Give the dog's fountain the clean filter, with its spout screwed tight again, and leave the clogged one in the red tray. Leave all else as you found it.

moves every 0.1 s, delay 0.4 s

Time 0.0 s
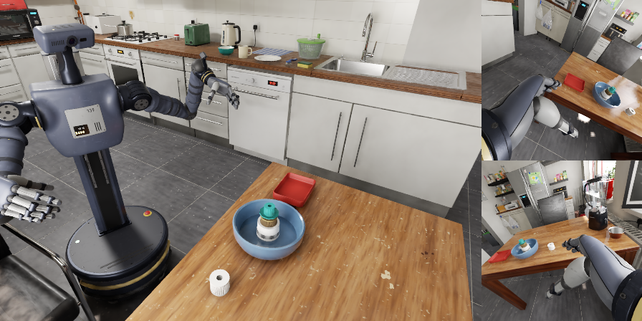C531 R385609392569558542561484423096t515488623i521606624m504606625r487607622l472604602e309651427 L482603540501557418401491492096t515512623i521394624m504394625r487393622l472396602e432642614

hold
R500498500 L500498500
R500493500e500493500 L500493500e500493500
R500486500e500486500 L500486500e499486500
R499480500e500480500 L500480500e500480500
R499476500e501477498 L499475500e503477500
R500475500e501477498 L500475500e503477500
R500478500e500478499 L500478500e501479500
R500480500e500479500 L500480500e499480500
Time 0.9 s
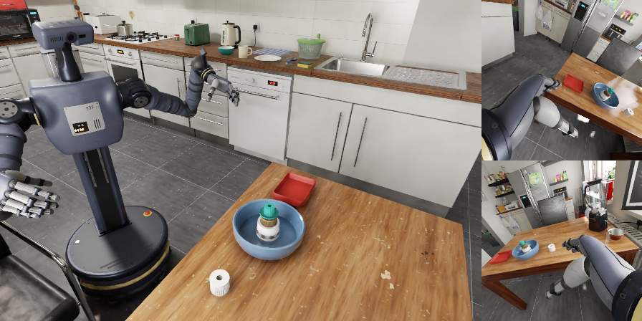C531 R385604392569559542561484423096t515488623i521606624m504606625r487607622l472604602e309648427 L482599540501557418401491492096t515512623i521394624m504394625r487393622l472396602e432639614

R500478500e500478500 L499478500e500479500
R500478500e500478500 L500478500e500478500
R500479500e500479500 L500479500e500479500
R500480500e500480500 L500480500e499480500
R500479500e500480500 L500479500e500480500
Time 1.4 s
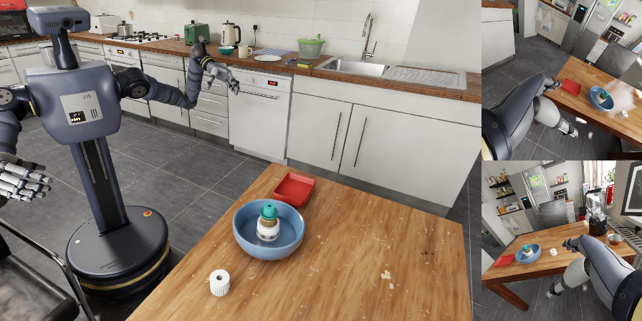C531 R385593392569559542561484423096t515488623i521606624m504606625r487607622l472604602e309636426 L482588540501557418401491492096t515512623i521394624m504394625r487393622l472396602e433627614

R500479500e500480500 L500479500e500480500
R500480500e500480500 L500480500e499480500
R500481500e499480501 L500481500e498480500
R499484500e498482503 L499484500e496482500
R499490500e499488503 L499489500e496488500
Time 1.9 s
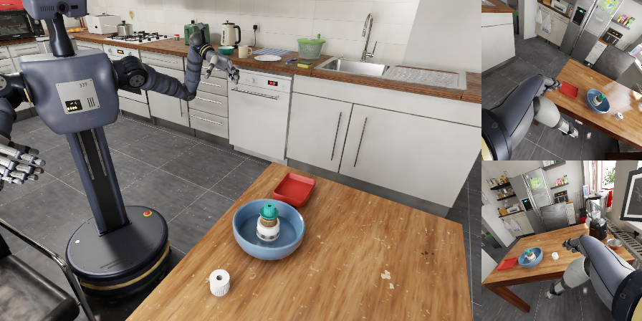C531 R385580392569559542561484423096t515488623i521606624m504606625r487607622l472604602e309624426 L482575540501557418401491492096t515512623i521394624m504394625r487393622l472396602e433615614

R500496500
hold
L501500500
hold
hold
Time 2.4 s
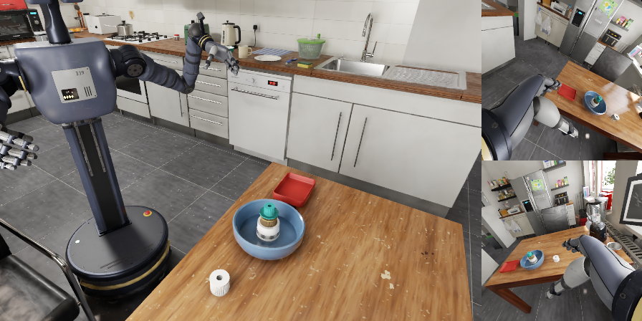C531 R384573392569559542561484423096t515488623i521606624m504606625r487607622l472604602e309615427 L482567540501557418401491492096t515512623i521394624m504394625r487393622l472396602e432606614

B500500502
B500500509
B500500522
R501499501 L500500501 B500500537
L500500502 B500500550
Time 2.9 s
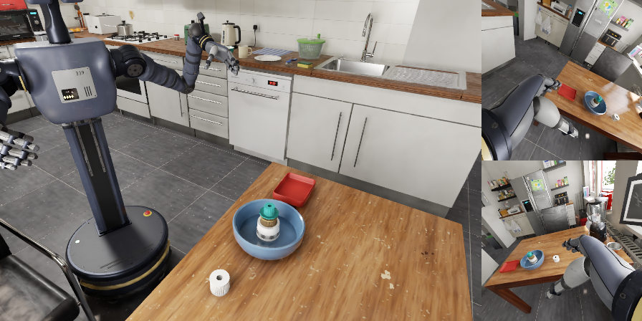C531 R385573392569559542561484423096t515488623i521606624m504606625r487607622l472604602e309615427 L482567540501557418401491492096t515512623i521394624m504394625r487393622l472396602e432606614

L500500503 B500500560
R501500501 B500500568
B500500573
B500500575
B500500574
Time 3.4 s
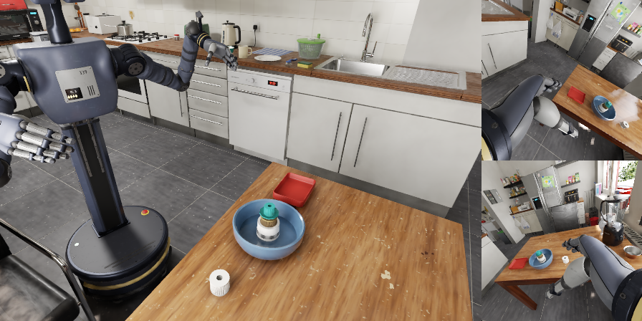C531 R402573399563558551570484431096t515488623i521606624m504606625r487607622l472604602e320615426 L481567558511557419402491480096t515512623i521394624m504394625r487393622l472396602e424606624

B500500571
B500500565
B500500556
B500500545
B500500532
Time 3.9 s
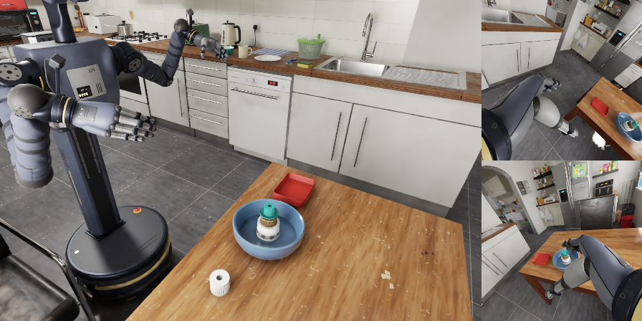C531 R437573424547559566586484452096t515488623i521606624m504606625r487607622l472604602e351615426 L470567598533557425411491455096t515512623i521394624m504394625r487393622l472396602e398606645

R499500499 B500500518
R499500498 L501500498 B502500505
B508500497
R500500498 B517500493
B527500491
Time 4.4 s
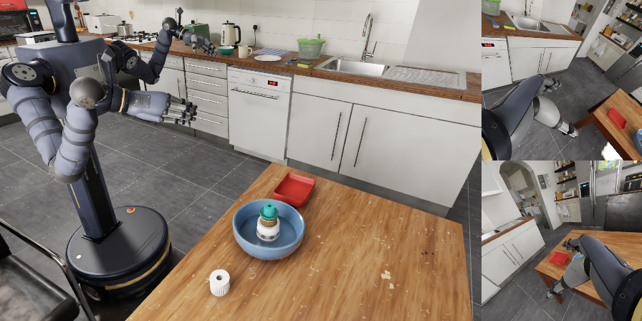C531 R455573444535559573593484468096t515488623i521606624m504606625r487607622l472604602e372615432 L458567621545557431420491440096t515512623i521394624m504394625r487393622l472396602e377606655

B536500488
B545499485
B552499482
B558499482
B563499481
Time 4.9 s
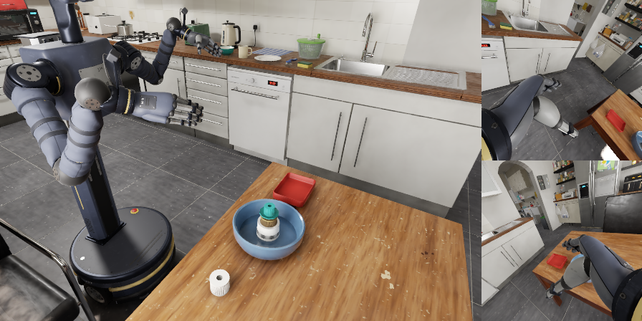C531 R461572438537559572593483466096t515488623i521606624m504606625r487607622l472604602e377615429 L467567616544557431419492441096t515512623i521394624m504394625r487393622l472396602e383606653

L501500499 B567499479
R500501499 B569499478
B570499478
L500499499 B570498478
B567498478
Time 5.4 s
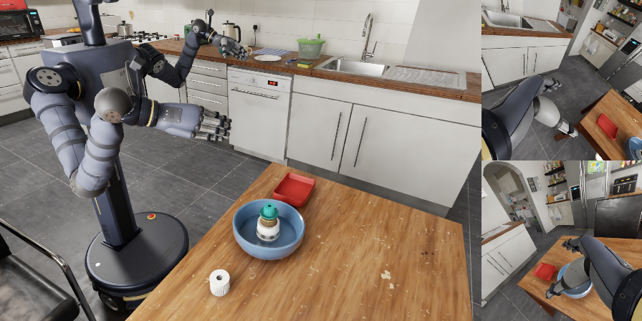C531 R482572417542559570590484460096t515488623i521606624m504606625r487607622l472604602e396615415 L500567594539557428416491447096t515512623i521394624m504394625r487393622l472396602e416606638

B564499480
R500499501 L498500501 B559499484
B553499484
R499499501 B545499485
B538499489
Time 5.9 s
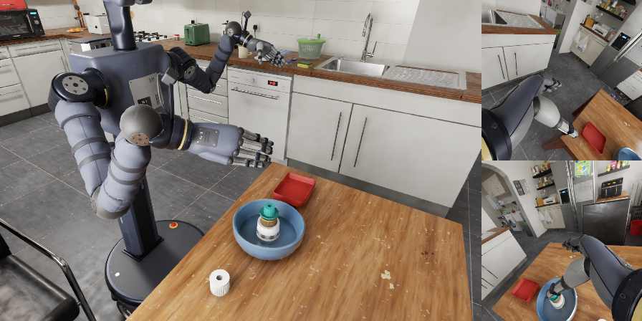C531 R505573389547559566587484453096t515488623i521606624m504606625r487607622l472604602e419615395 L538567564533557425411491454096t515512623i521394624m504394625r487393622l472396602e458606615

B529500492
B519500495
B509500497
hold
hold
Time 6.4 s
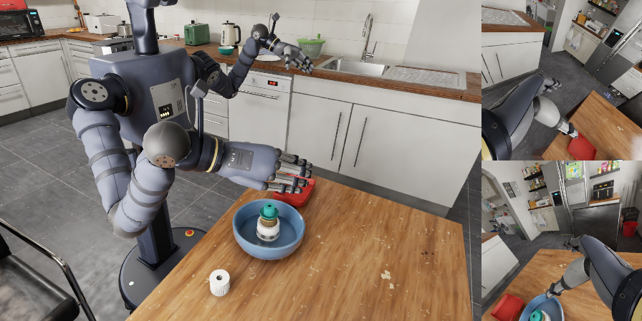C531 R519573371550559564584484448096t515488623i521606624m504606625r487607622l472604602e435615379 L560568544529557423409491459096t515512623i521394624m504394625r487393622l472396602e487606596

hold
hold
hold
hold
Ri501500500r500487501l500497502
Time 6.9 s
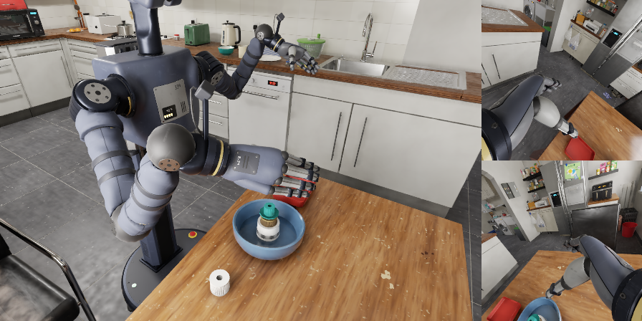C531 R521572368551559563584484448096t515488623i521606624m504606625r487607622l472604602e438615376 L564567540529557423409491460096t515512623i521394624m504394625r487393622l472396602e492606593

Ri502500500m501500500r500460494l502476507
Ri502500500m502500500r502440468l506444494
Rm502500500r503451451l507440465
Rr503477455l504464454
Rl501493468
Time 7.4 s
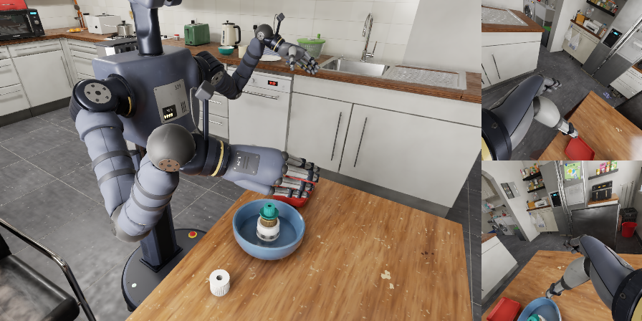C531 R521572368551559563584484448096t515488623i522605624m504606625r487598622l472602604e438615376 L564567540529557423409491460096t515512623i521394624m504394625r487393622l472396602e492606593

Rr500500492l500501487
Rr500501497l501501495
hold
Rr500500499 Li501500500r500513502l500503502
Li502500500m501500500r501546492l502524507
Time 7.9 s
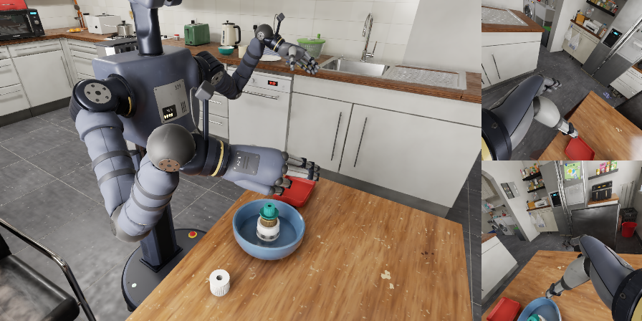C531 R521573368551559563584484448096t515488623i523606624m506606625r490540568l478539564e438615376 L564567540529557423409491460096t515512623i521394624m504394625r487393622l472396602e492606593

Li502500500m502500500r502561468l506556494
Lr502548450l507560465
Lr502520459l504536454
Ll501507468
Ll500499487
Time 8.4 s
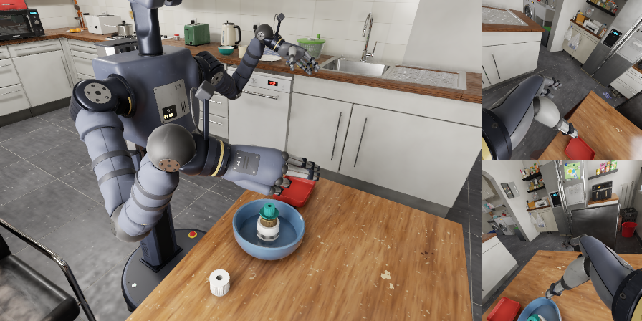C531 R521573368551559563584484448096t515488623i523606624m506606625r490540566l479539560e438615376 L564567540529557423409491460096t515512623i523395624m505394625r488427619l473413609e492606593

Rt500502501i500497501m500498500 Lt500499501i500503501m500502500r500499495l501499495
R503498497500503499500t500510501i500487501m500490500 L500507490501502500500t500490501i500513501m500510500
R508494492501507498500t500511501i500486501m500488500 L500518476502504500500t500488501i500514501m500512500
R514489484501512495500t500509501m500488500 L502527465502506499500t500486501i501511500m500512500
R520483477501518492500t500505500m500495500 L504531459503508499500t500496501i501499500m500501500r500500499
